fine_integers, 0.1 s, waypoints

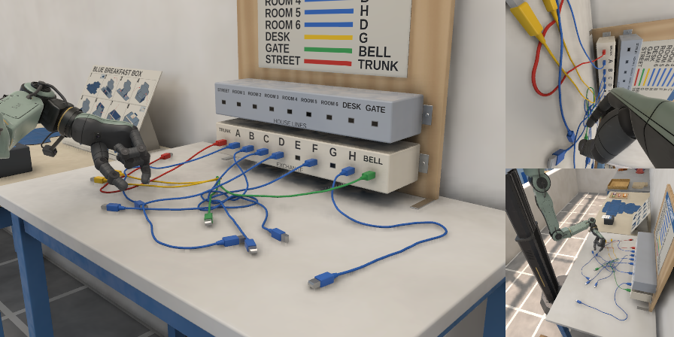R 431 -57 54, -37 -67 -64, 83 -54 9, 15, tips 19 32 149, 20 80 150, 8 52 89, -14 48 80. Base. Camera -422 -690 366, 88 38 -27, 39 -92 -2
43057,-5704,5374,22068,11389,-9704,1489,1940,3212,14856,2048,8013,14982,803,5210,8937,-1361,4817,7955,0,0,0

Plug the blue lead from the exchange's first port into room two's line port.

43144,-5750,5465,22145,11392,-9692,1502,1936,3224,14854,2034,7979,14979,801,5206,8969,-1364,4816,7966,-1,1,-4
